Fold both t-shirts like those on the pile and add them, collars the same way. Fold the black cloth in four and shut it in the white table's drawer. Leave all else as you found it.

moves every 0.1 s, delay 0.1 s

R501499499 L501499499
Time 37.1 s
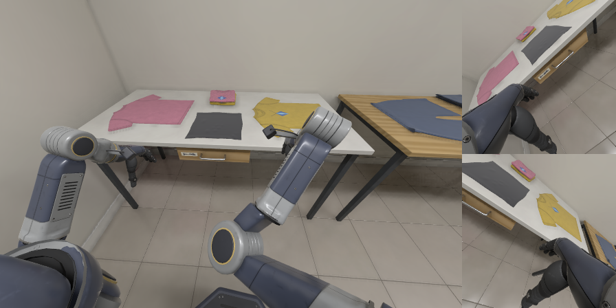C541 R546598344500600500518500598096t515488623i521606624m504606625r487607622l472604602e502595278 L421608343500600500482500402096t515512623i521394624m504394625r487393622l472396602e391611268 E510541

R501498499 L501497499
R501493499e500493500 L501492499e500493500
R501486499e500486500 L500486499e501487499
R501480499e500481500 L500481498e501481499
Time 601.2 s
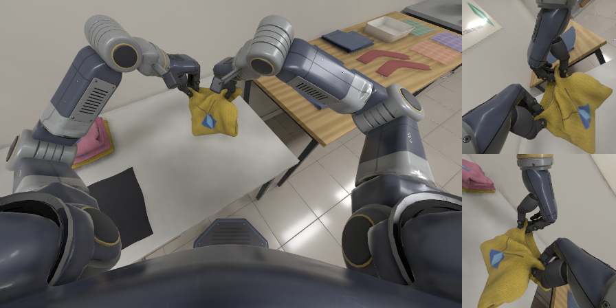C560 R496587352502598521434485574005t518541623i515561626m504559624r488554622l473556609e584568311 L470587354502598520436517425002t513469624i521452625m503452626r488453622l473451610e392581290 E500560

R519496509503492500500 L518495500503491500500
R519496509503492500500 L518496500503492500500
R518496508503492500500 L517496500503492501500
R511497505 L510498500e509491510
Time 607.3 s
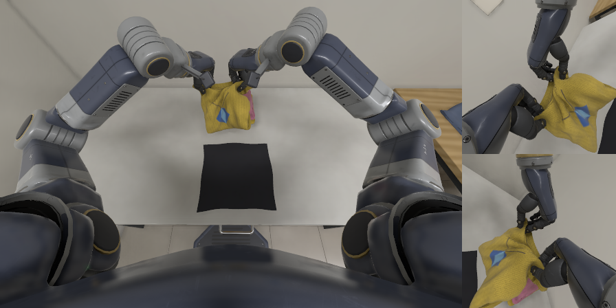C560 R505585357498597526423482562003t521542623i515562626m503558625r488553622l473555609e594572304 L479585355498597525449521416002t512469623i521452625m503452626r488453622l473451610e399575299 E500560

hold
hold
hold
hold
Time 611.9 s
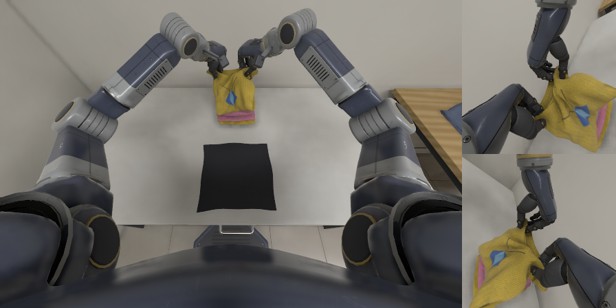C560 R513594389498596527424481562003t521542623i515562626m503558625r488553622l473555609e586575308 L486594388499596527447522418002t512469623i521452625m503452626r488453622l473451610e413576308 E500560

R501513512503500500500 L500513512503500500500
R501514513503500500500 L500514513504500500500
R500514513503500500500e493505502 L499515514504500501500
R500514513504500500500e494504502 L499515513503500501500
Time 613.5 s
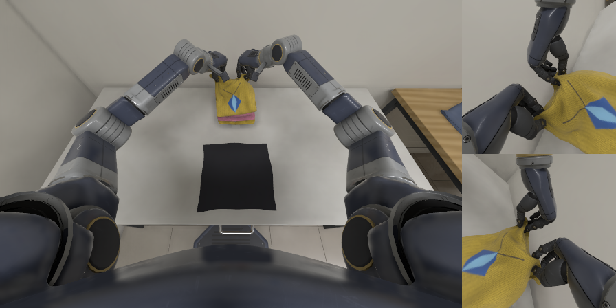C560 R513607402499593536425475561000t519545622i533559626m504556624r488552622l473554609e581581309 L486607401498593536447529421001t512469623i521452625m503451626r488453622l473451610e418582308 E500560

Rt502526486i488478491r500499500
Rl500499500
Ri494475490m502491496
Ri501472489
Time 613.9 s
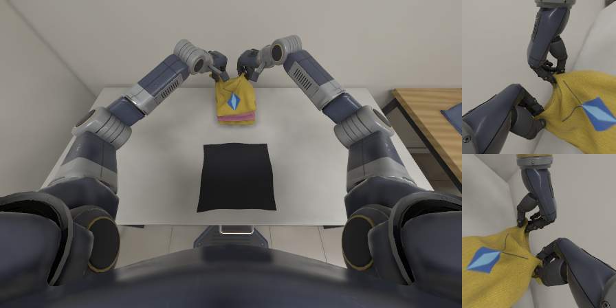C560 R513607402498593536425475561000t514547622i519563627m502557625r488551622l473553609e581581309 L486607401498593536447529421001t512469623i521452625m503451626r488453622l473451610e418582308 E500560

hold
hold
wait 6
R501504503501501500500 L499505503501500500500
R502510507502501501500 L499511507502500499500
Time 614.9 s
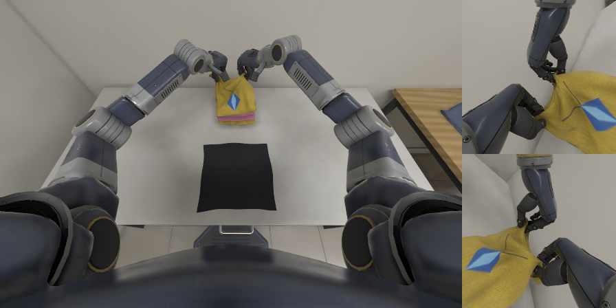C560 R513607403498593536425475561000t516546622i519564627m504556625r488551622l473553609e581581309 L486607401498593536447529421001t512469623i521452625m503451626r488453622l473451610e418582308 E500560

R501513508502501500500 L499514509502500499500
R500512508502501500500 L500513510502501500500
R500512508502501500500 L500512509502501500500
R501512508502501500500 L500513509502500499500
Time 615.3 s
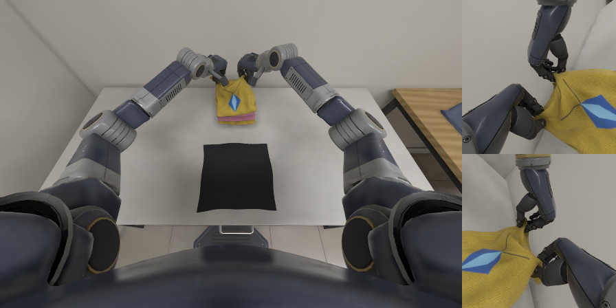C560 R513613407499592538426473561000t516546622i519564627m504556625r488551622l473553609e579584309 L486613406499592538446532422001t512468623i521452625m503451626r488453622l473451610e420585308 E500560

R501512508502501500500 L500513509502500499500
R500512507502501500500 L500512509502500500500
R500513506 L500512507502500500500
R501513504501501499500 L501513505e507501502
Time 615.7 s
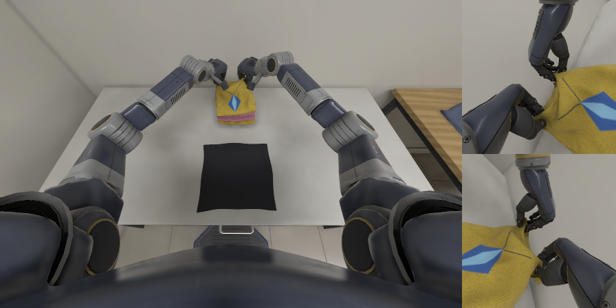C560 R514619411499591541426472562000t516546622i519564627m504556625r488551622l473553609e576586309 L486619411500591541446534423001t512468623i521452625m503451626r488453622l473451610e423587308 E500560

R501513503 L501513505
R501513504500501500500 L500513505500500499500
R501513504500501500500 L500514504
R500513503 L501513504
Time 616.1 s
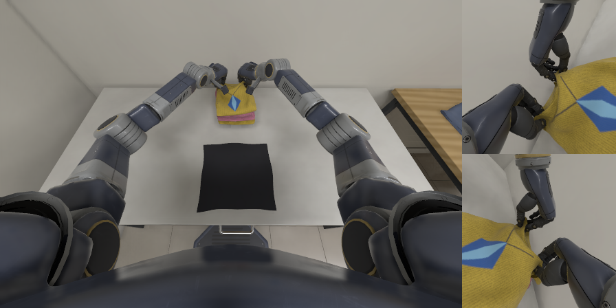C560 R514625413500591541427472562000t516546622i519564627m504556625r488551622l473553609e573588310 L486626414500591541446535423001t512468623i521452625m503451626r488453622l473451610e425588309 E500560

R501513503501501500500 L501512504
R501513503 L500513505500501500500
R500513504500501500500 L501513505
R500512503 L500512504
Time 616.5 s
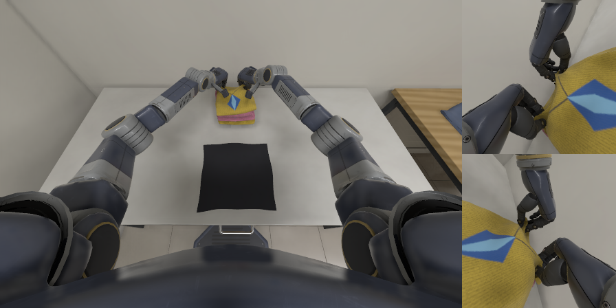C560 R514631416500591541428472563000t516546622i519564627m504556625r488551622l473553609e570590310 L486632416501591541446535424001t512468623i521452625m503451626r488453622l473451610e429590309 E500560

R500507501500501499500 L500507501501500499500
hold
hold
hold
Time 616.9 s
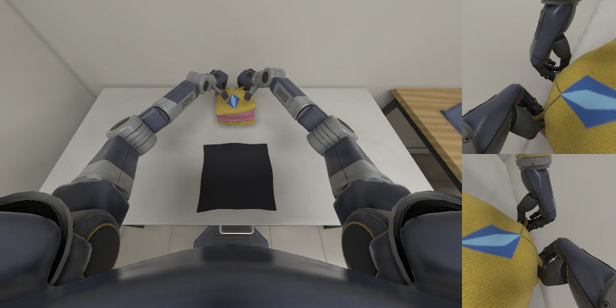C560 R514634417502591541428473564000t516546622i519564627m504556625r488551622l473553609e567591310 L487634417502591541446536424001t512468623i521452625m503451626r488453622l473451610e431591310 E500560

L500500499
hold
hold
R499499498
hold
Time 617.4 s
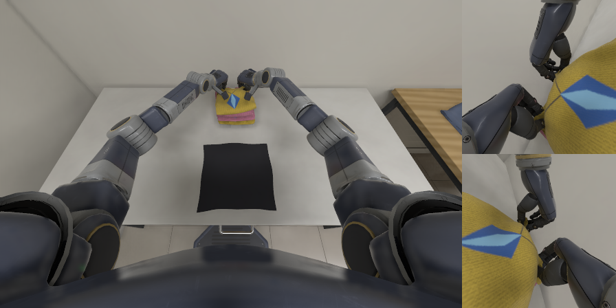C560 R514634417502591541428473564000t516546622i519564627m504556625r488551622l473553609e567591310 L487634418502591541446536424001t512468623i521452625m503451626r488453622l473451610e432591310 E500560

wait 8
R500499499t503523487i501474490m501494496r500501500l499501500 L500499499t506469488i498517492m502509495r500499500l499498500
R501499501t501506496i502487495m500502499r499508500l499508501 L499499500t504483495i500502498m501496498r499489501l498490501
R501499501t499483502i501504498m500513500r500516501l499518501 L499499501t503504500i500484501m501483499r499480501l499478501
R501499501t498474503i499511498m500517501r500518500l499519500 L499500501t502513501i500474501m501481500r499476501l500476500
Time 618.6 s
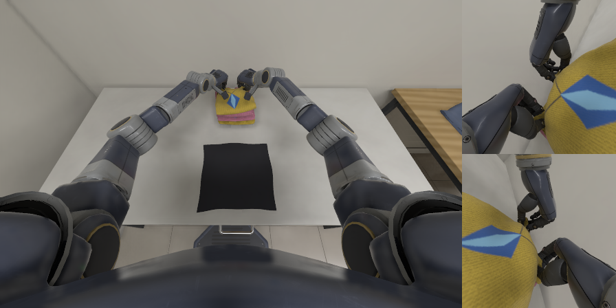C560 R515634417502591541428473564001t517545622i522563627m504558624r487556622l472558610e566590311 L486634418502591541446535424003t513468624i521451625m503447626r487446622l471445610e432590310 E500560

R501499501t498473503i499512499m500516501r501512499l501514499 L500499501t502516501i499475498m501480499r501486499l502484499
R501499501t499482500i499509499r500509499l501508499 L500499501t501514501i500484499m501488500r501492499
R501499501t500494500i500503500m500502500 L499499501t501509500i500496500m500495500r501497499l501497499
R501498501t500501500i500499500m500499500 L499499501t500506500
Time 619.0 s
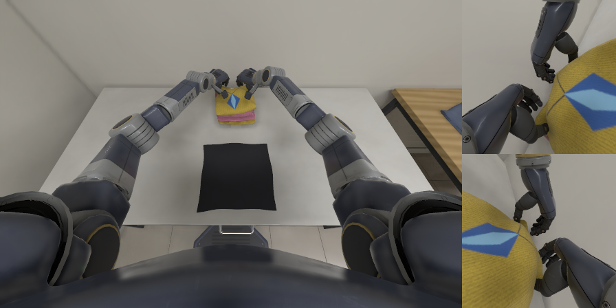C560 R515634418502591541428473564043t515517624i521575625m504576625r488572622l472576609e565590311 L486635419502591541446535424042t515482624i521424625m504426625r487427622l472425610e434590310 E500560

R501498501i500499500 L499499501
R501498501i500499500 L499497501t500501500
R501493500t500501500 L499492500t500499500
R501487500 L499487499t500498500
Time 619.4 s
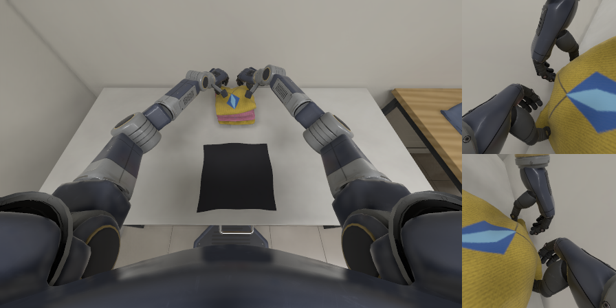C560 R515634420502591541428473564040t515519625i521574625m504574625r487574622l472577609e564589311 L486634421502591541446535424045t516486624i521426626m504426626r488426622l473423609e435589311 E500560

R501484500 L498485499t499497500
R501485499e502491503 L499485499t499496500
R501485499e502491503 L499485499
R501485499e500492503 L499484499
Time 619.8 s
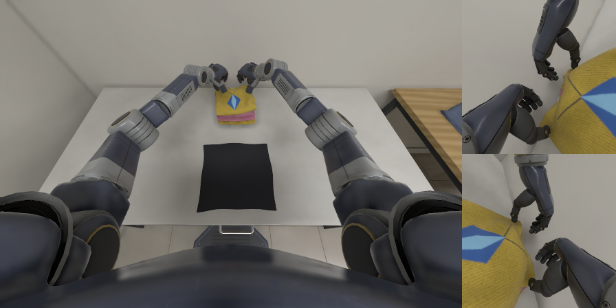C560 R516628420502591541428473564040t515519625i521574625m504574625r487574622l472577609e566585313 L485628421502591541446536424041t515482624i521426626m504426626r488426622l473423609e433586312 E500560

R501484499 L499484499t500499500
R502484498500501501500 L499485498
R506485492499504502500 L496485492499497500500e491492501
R509485486498507504500 L494484485498495499500e482493498
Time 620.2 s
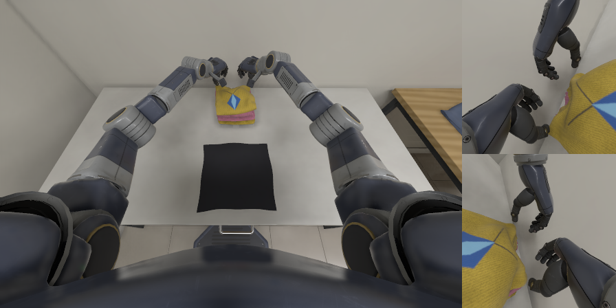C560 R517622421501591541429472564040t515519625i521574625m504574625r487574622l472577609e567583313 L485622422502591541446536424040t515481624i521426626m504426626r488426622l473423609e432584312 E500560

R511485482498509504500 L493484480497494498500
R511485481498509504500 L493484480497494498500
R511485482498509505500 L494485482497494498500
R511485483498510505500 L494485482497494498500
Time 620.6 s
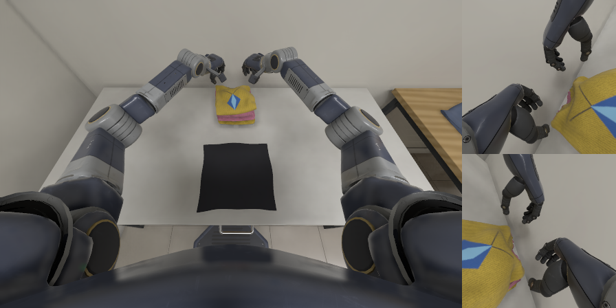C560 R521616414501592538439470573040t515519625i521574625m504574625r487574622l472577609e578583310 L482616415500592538453534418040t515481624i521426626m504426626r488426622l473423609e423582310 E500560

R511485483497510504500 L494485482497494498500
R510486484497508504500e513496495 L494486483498495499500
R506491490499505503500 L496491489
L498496495499499500500
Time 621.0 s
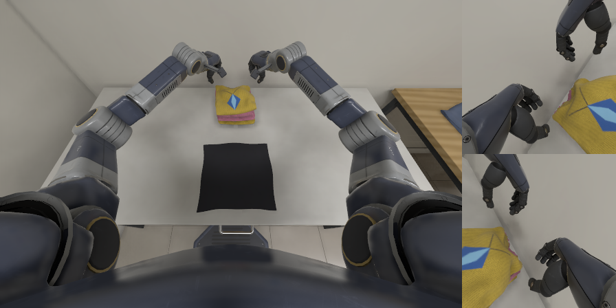C560 R526609407500594535452469582040t515519625i521574625m504574625r487574622l472577609e585583306 L479609407500594535462532413040t515481624i521426626m504426626r488426622l473423609e418582308 E500560

R499499499 L500499499
hold
hold
hold
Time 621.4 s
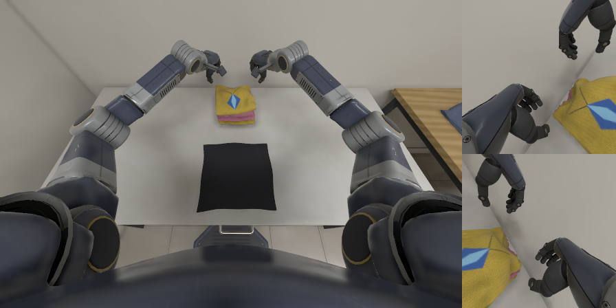C560 R526609407499594535453469583040t515519625i521574625m504574625r487574622l472577609e586583306 L479609406499594534463531413040t515481624i521426626m504426626r488426622l473423609e417582308 E500560

L499499498
R499499498
hold
hold
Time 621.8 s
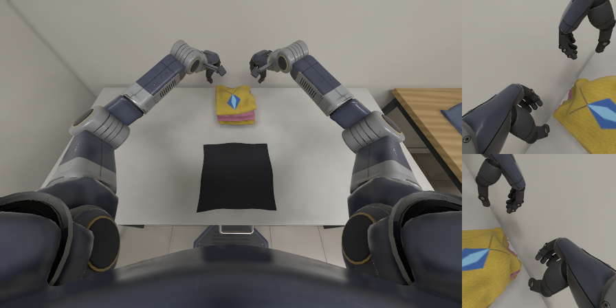C560 R526608407499594535453469583040t515519625i521574625m504574625r487574622l472577609e586583306 L479609406499594534463531413040t515481624i521426626m504426626r488426622l473423609e417582308 E500560

hold
R500499499t505502500i500504500m500501500
Rt528514498i501520500m500513503r500505501l500501500
Rt548536486i503541493m500538501r498525501l497509499
Rt547555469i505557478m500559490r497545494l493523493
Rt521564457i505546474m500558479r496557480l491533486
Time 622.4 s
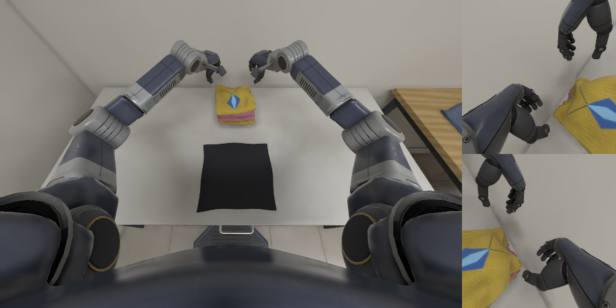C560 R526609407499594535453469583047t554541619i523605623m504601629r486590623l470582609e586583306 L479609406499594534463531413040t515481624i521426626m504426626r488426622l473423609e417582308 E500560

Rt495551462i503524483m501534482r497543477l492534480
Rt485530478i501507493r499519487l496519487
Rt490510493i500504495m500509491r499509491l498508493
Rt493504499l498505494
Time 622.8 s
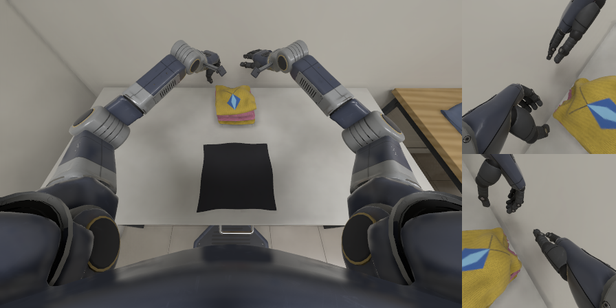C560 R526608407499594535453469583029t562600576i527640601m505646609r483640602l462618591e586583306 L479609406499594534463531413040t515481624i521426626m504426626r488426622l473423609e417582308 E500560

R497502498500501501500t496502500 L497501489499502500500t500495500i500506500m500506500r500505500l500505500
R492507499502504503500 L492504472497504500500e481505489
R487511499503505504500l500501499 L488506461496505501500l500505500e474506484
R486512498503506504500t501500500 L487507458495505501500t500497499i500502499m500502499
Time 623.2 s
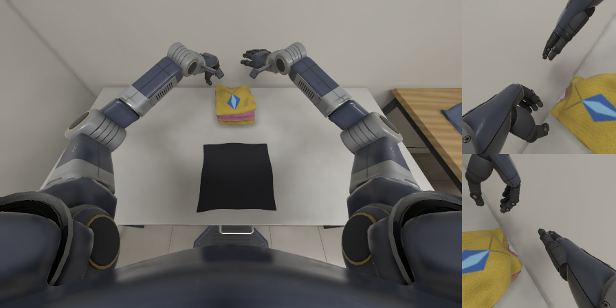C560 R524611407498593536457466584030t556604574i527643597m504653602r482645598l460623585e584586306 L476610399500595531459529413031t515477624i521431626m504431626r488430622l472428609e409584303 E500560

R487512498503506504500 L488508457494506501500t501492499i500505499m500503499r500501500
R487512499504506504500t499500500 L489508457494506501500t500499500i500501500m500500499
R487512499504506505500t497501500 L489508458494506501500t500496500i500502500m500501500e478507479
R488512499503506505500t496501500 L488508458494506501500t499503501i500497501m500498501e479505478
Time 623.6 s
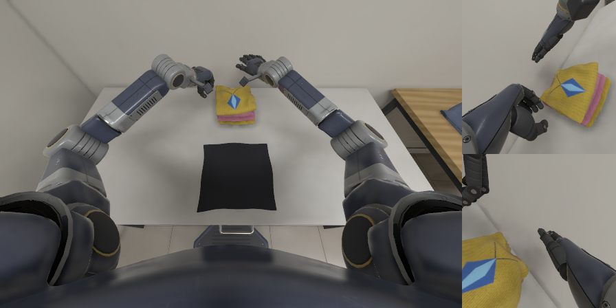C560 R519616407496591540466461585030t557603574i527643597m504653602r482645598l460623585e582591305 L472613383501597525453523415023t516472624i521434625m504433625r488431622l472429609e402588296 E500560

R487512499503505504500t499501500 L488507458495506501500i500498500e480505477
R487512499503506504500 L489507457495506501500m500499500
R488513499503506505500 L489508457494506501500t500501500
R488512499504506505500 L489508458494506501500
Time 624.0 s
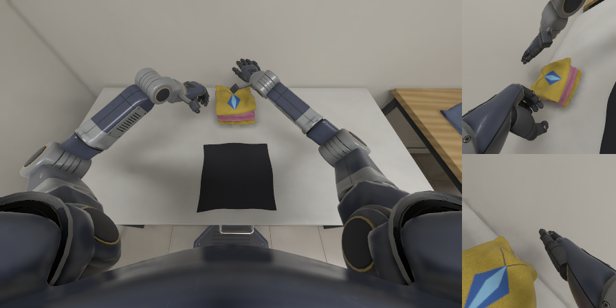C560 R513621407493589545477455586029t555604574i527643597m504653602r482645598l460623585e576598304 L467617364502598518445516418027t515474625i521432625m504432626r488431622l472429609e393591286 E500560

R489513499503505503500 L489508458494506501500e485504474
R492515499502504501500 L489508458494506501500e485502473
R495516499501503500500 L489508458494506501500e487503472
R495516499501503500500 L489508458494506502500e489504472
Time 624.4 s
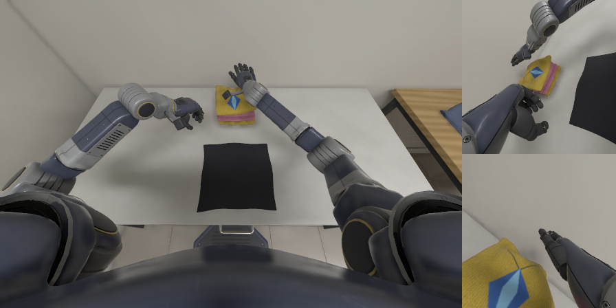C560 R508628407492587549486450586029t555604574i527643597m504653602r482645598l460623585e570604302 L462621346502599510438509422028t515475624i521432625m504432625r488431622l472429609e386593273 E500560

R495516499501503500500 L489508458495506502500e490503470
R495517499501503500500 L489508458495506501500e491503468
R496512499501502500500 L492505467495505500500
R498505498 L496502484
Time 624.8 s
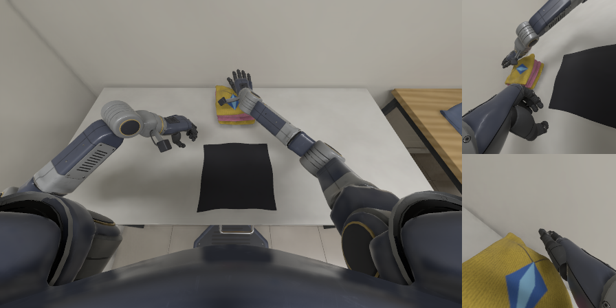C560 R506635408495586550490449586029t555604574i527643597m504653602r482645598l460623585e565607301 L457624327501600502431502428028t515475624i521432625m504432625r488431622l472429609e382595259 E500560

hold
hold
hold
R501499499
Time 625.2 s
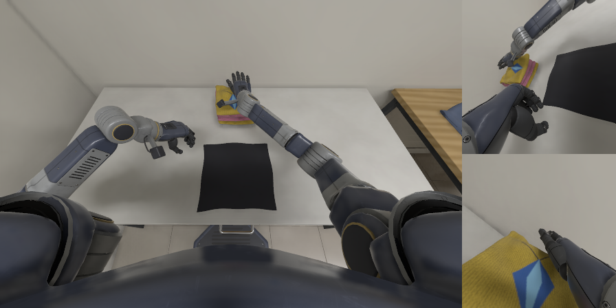C560 R505637407495586551490449586029t555604574i527643597m504653602r482645598l460623585e564608301 L456625323501600500429500429028t515475624i521432625m504432625r488431622l472429609e381595256 E500560

hold
R502499500 L501500500
hold
hold
hold
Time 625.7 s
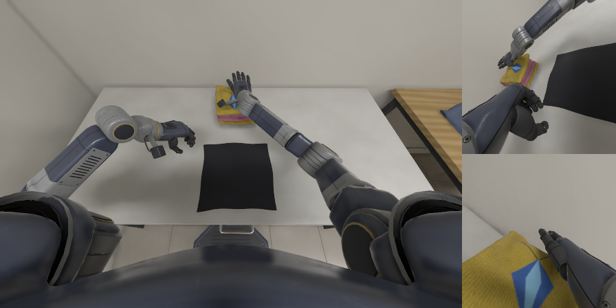C560 R505637408495586551490449586029t555604574i527643597m504653602r482645598l460623585e565608301 L456625324501600500429500429028t515475624i521432625m504432625r488431622l472429609e381595256 E500560

hold
R501501499
R501504499
R501506499
R501505499500501500500
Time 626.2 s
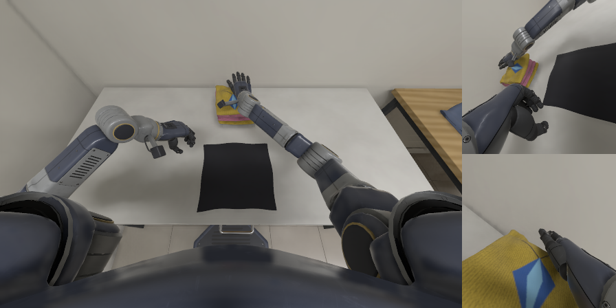C560 R505638408495586551490449586029t555604574i527643597m504653602r482645598l460623585e564608301 L456625324501600500429500429028t515475624i521432625m504432625r488431622l472429609e381595256 E500560

R501505498
R500505498
R500505499501500501500
R501505499
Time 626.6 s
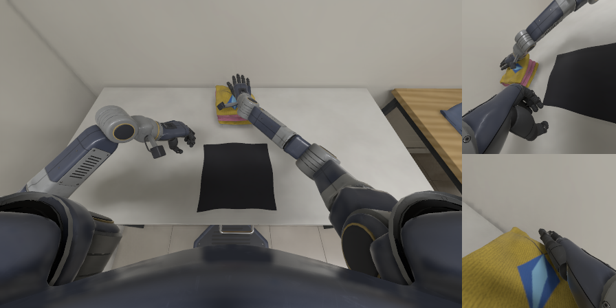C560 R505640408495586551491449586029t555604574i527643597m504653602r482645598l460623585e564609300 L456625324501600500429500429028t515475624i521432625m504432625r488431622l472429609e381595256 E500560

R501505499
R501504499
R501505499
R500505500
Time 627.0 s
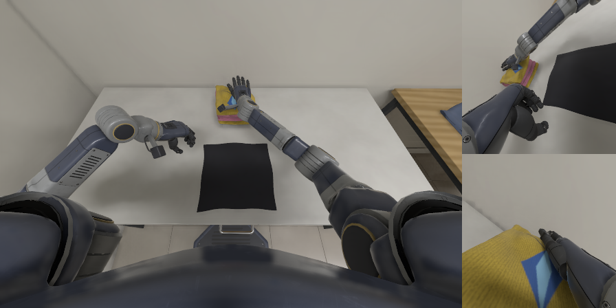C560 R506643408495586551491449585029t555604574i527643597m504653602r482645598l460623585e563610299 L456625324501600500429500429028t515475624i521432625m504432625r488431622l472429609e381595256 E500560

R500504500
R501504500
R502505500
R501505501
